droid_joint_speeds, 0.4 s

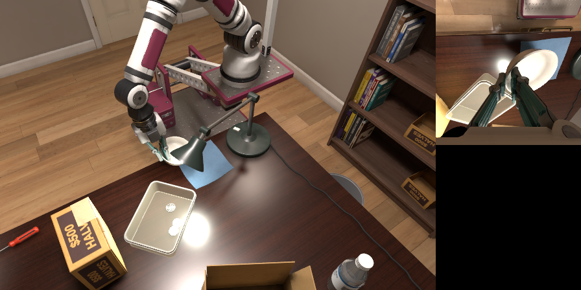R joints 73 36 6 99 10 50 -73, 549 -465 863, 16 14 -98, 2 99 14, 9. Torso joints 328. Camera 1156 -636 1640, -54 34 -77, 53 85 0

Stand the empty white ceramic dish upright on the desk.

[0.26, 0.06, 0.30, 0.48, 0.43, -0.31, -0.33, 1.00, 0.000]
